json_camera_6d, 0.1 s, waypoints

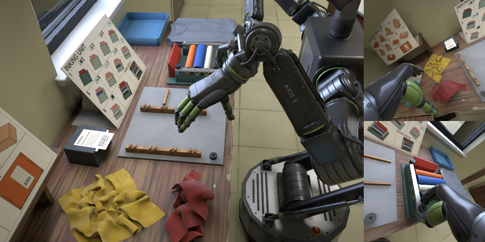R 181 -224 1325, 4 74 67, -70 -46 55, 30, tips 15 24 124, 24 69 125, 6 70 126, -10 41 58, -22 40 52. L 55 -6 744, 4 74 67, 99 -10 5, 96, tips 15 12 123, 21 -106 124, 4 -106 125, -13 -107 122, -28 -104 102. Base. Camera 829, -5 -74 -67
{"right": {"position": [0.181, -0.224, 1.325], "rotation": [-0.716, 0.492, -0.496, -0.697, -0.463, 0.547], "gripper": 0.030, "thumb": [0.015, 0.024, 0.124], "index": [0.024, 0.069, 0.125], "middle": [0.006, 0.070, 0.126], "ring": [-0.010, 0.041, 0.058], "little": [-0.022, 0.040, 0.052]}, "left": {"position": [0.055, -0.006, 0.744], "rotation": [-0.101, -0.667, 0.738, 0.994, -0.098, 0.048], "gripper": 0.096, "thumb": [0.015, 0.012, 0.123], "index": [0.021, -0.106, 0.124], "middle": [0.004, -0.106, 0.125], "ring": [-0.013, -0.107, 0.122], "little": [-0.028, -0.104, 0.102]}, "base": [0.000, 0.000, 0.000]}

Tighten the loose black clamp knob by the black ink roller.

{"right": {"position": [0.182, -0.224, 1.325], "rotation": [-0.102, 0.674, -0.732, -0.994, -0.037, 0.104], "gripper": 0.032, "thumb": [0.015, 0.024, 0.124], "index": [0.024, 0.071, 0.125], "middle": [0.007, 0.071, 0.125], "ring": [-0.010, 0.040, 0.066], "little": [-0.021, 0.039, 0.058]}, "left": {"position": [0.055, -0.006, 0.744], "rotation": [-0.093, -0.670, 0.736, 0.995, -0.090, 0.043], "gripper": 0.096, "thumb": [0.015, 0.012, 0.123], "index": [0.021, -0.106, 0.124], "middle": [0.004, -0.106, 0.125], "ring": [-0.013, -0.107, 0.122], "little": [-0.028, -0.104, 0.102]}, "base": [0.000, 0.000, -0.001]}
